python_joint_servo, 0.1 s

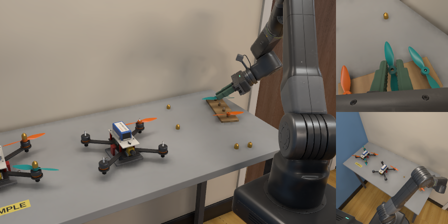R joints 34 47 81 60 66 59, 564 -161 61, 47 64 -61, 81 -59 0, 14. Torso joints 417. Camera -379 734 624, 74 -51 -45, -56 -83 3
arm.servo_j([0.586, 0.829, 1.412, 1.050, 1.155, 1.025])
arm.gripper.move(0.014)
torso.move(0.417)

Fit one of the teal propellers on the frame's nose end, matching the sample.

arm.servo_j([0.535, 0.747, 1.508, 1.057, 1.148, 1.012])
arm.gripper.move(0.009)
